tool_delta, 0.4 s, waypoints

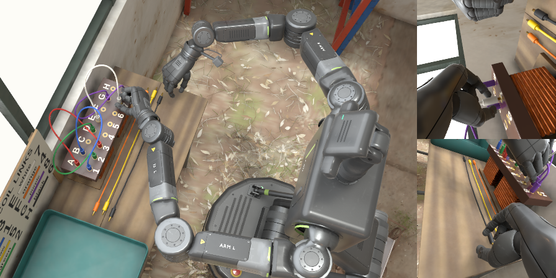R 47 1446 690, 1 97 -25, -79 -14 -60, 9, tips 15 30 124, 16 65 126, 6 44 74, -10 41 66, -21 39 59. L -129 1359 611, -81 52 27, -29 5 -96, 6, tips 15 -32 124, 16 -63 126, 7 -43 69, -10 -41 61, -22 -40 55. Base. Camera 1509, 10 94 34, 99 -10 0

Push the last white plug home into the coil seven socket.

R500500500500500500501t499499500i500501500m500500500r500500500l500500500 L483498490497515505501t500500500i500500500m500500504r500502503l500500505 B500500500
